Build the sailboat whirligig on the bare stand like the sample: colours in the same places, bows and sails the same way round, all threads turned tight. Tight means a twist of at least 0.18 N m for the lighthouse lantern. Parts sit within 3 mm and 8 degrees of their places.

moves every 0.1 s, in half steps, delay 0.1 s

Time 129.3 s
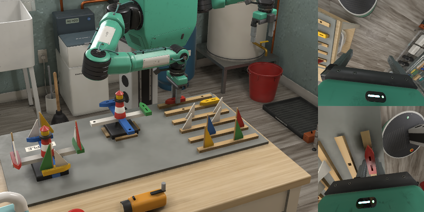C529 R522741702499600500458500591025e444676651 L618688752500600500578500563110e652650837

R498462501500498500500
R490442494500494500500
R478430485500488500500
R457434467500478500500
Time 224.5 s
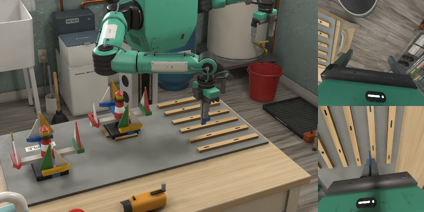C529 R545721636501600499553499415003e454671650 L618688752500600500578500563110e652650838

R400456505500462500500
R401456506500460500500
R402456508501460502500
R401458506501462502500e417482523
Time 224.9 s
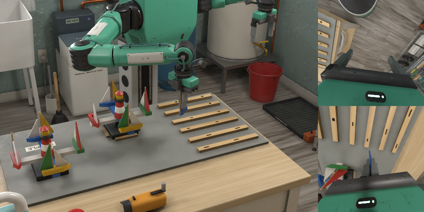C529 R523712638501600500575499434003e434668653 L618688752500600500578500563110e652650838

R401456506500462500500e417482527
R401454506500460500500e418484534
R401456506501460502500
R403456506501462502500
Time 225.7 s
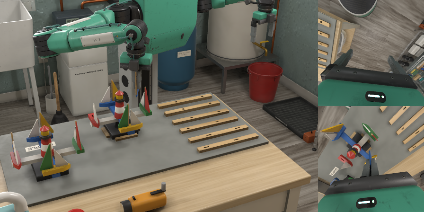C529 R483694639501600500599499484003e397663669 L618688752500600500578500563110e652649837

R397482508501458502500
R396502507500458500500
R398522506500460500500
R404538507500462500500
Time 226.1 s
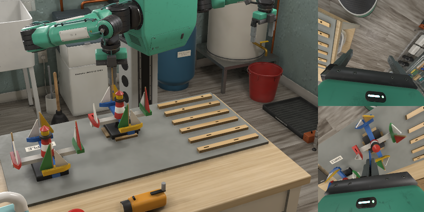C529 R458692641501600500598499518003e382663683 L618688752500600500578500563110e652649837

R411550508500464500500
R432568505498474501500e461504558
R456578503498482501500e474504539
R479566503
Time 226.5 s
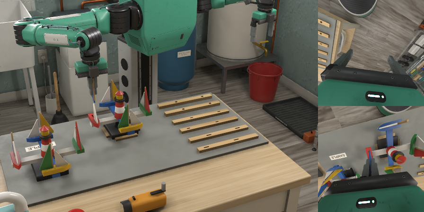C529 R441705642501600500592499540003e370664699 L618688752500600500578500563110e652650837

R493544504
R500524504
R499506503
R499500503
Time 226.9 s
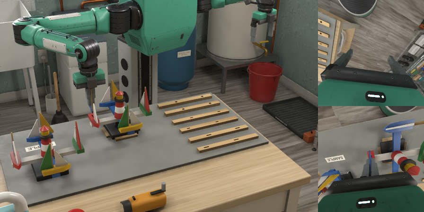C529 R440714642501600500591499542003e368664702 L618688752500600500578500563110e652650837

hold
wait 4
R502496504
hold
hold
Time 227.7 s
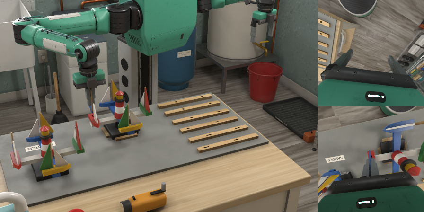C529 R440714642501600500591499542003e368664702 L618688752500600500578500563110e652650837

hold
R504500495501500502500
R507502487
R506504490
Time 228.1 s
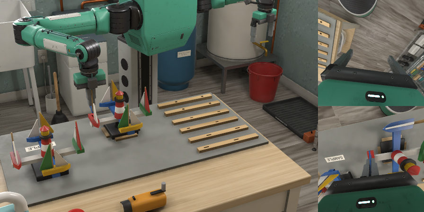C529 R440714641500600500591500542003e369664701 L618688752500600500578500563110e652650837

R502504499
R499506503
R499510503
R499514503
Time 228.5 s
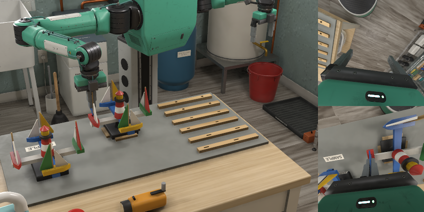C529 R441716640500600501591500542003e369664700 L618688752500600500578500563110e652650837

R501512502
R499506503
hold
hold
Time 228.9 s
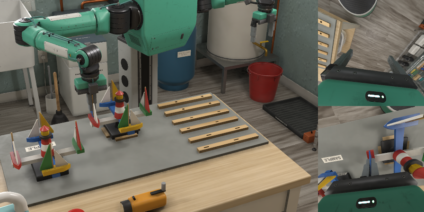C529 R441718640500600501591500542003e369663700 L618688752500600500578500563110e652650837

hold
R501502502
R501506502
R501506502
R499504503498500501513
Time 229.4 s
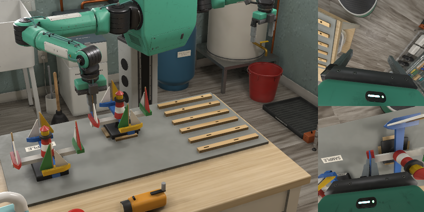C529 R441719640500600501591500542003e369663700 L618688752500600500578500563110e652650837

hold
hold
hold
R501494502
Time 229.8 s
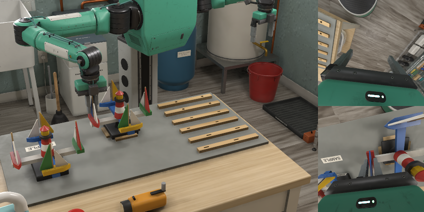C529 R441720640500600500591500542016e369663700 L618688752500600500578500563110e652650837

R501480502
R500462504
R500440504
R499422503
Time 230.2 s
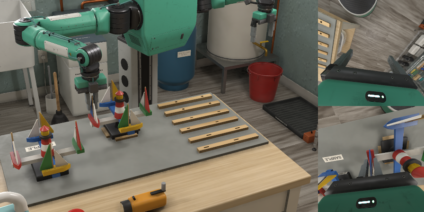C529 R441716640500600500591500542016e369663700 L618688752500600500578500563110e652650837

R496410497
R491408491
R473424471
R452444451e510506481
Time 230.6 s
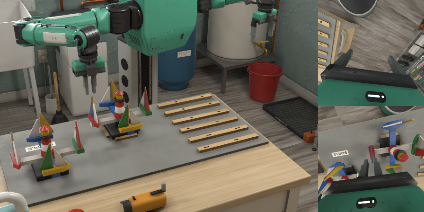C529 R440700639500600500591500542016e370663698 L618688752500600500578500563110e652650837

R440458441e509504484
R440464441e510502481
R452474454500500500500
R468482470
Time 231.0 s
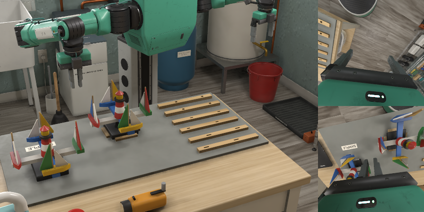C529 R428688626500600500591500542016e373664695 L618688752500600500578500563110e652649837

R483490486
hold
hold
hold
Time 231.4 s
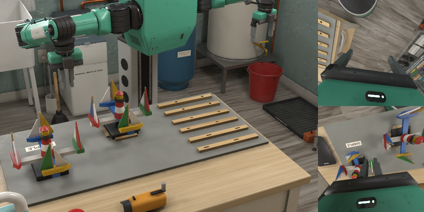C529 R424686622500600500591500542016e373664693 L618688752500600500578500563110e652649837

hold
hold
hold
hold
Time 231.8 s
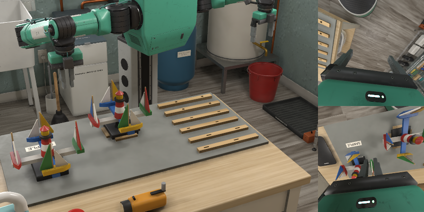C529 R424686622500600500591500542016e373664693 L618688752500600500578500563110e652649837

hold
hold
hold
hold
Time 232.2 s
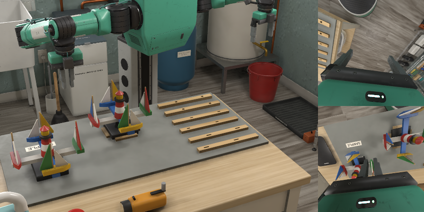C529 R424686622500600500591500542016e373664693 L618688752500600500578500563110e652649837

done
